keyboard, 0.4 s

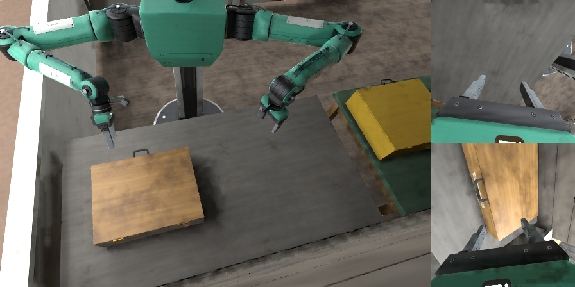R -353 871 451, 16 79 -59, 20 -61 -76, 80. L 262 847 544, 0 100 1, -55 -1 83, 80. Base. Camera 1092, 5 89 46, 100 -6 0

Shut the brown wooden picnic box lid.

esc
